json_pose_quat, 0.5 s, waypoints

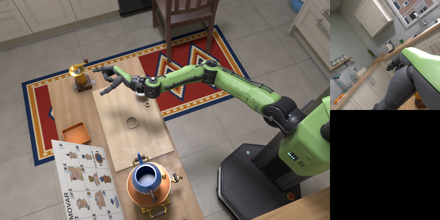R 539 -725 306, 92 -35 -20, -31 -93 22, 62, tips 15 -6 124, 15 99 126, 6 44 74, -10 40 66. Camera 699 -77 1249, -27 -36 -89, -78 62 -1
{"arm": {"position": [0.539, -0.725, 0.306], "rotation": [0.185, 0.771, -0.054, 0.607], "gripper": 0.062, "thumb": [0.015, -0.006, 0.124], "index": [0.015, 0.099, 0.126], "middle": [0.006, 0.044, 0.074], "ring": [-0.010, 0.040, 0.066]}}

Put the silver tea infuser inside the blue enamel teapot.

{"arm": {"position": [0.342, -0.836, 0.306], "rotation": [0.259, 0.759, -0.150, 0.578], "index": [0.015, 0.100, 0.126]}}
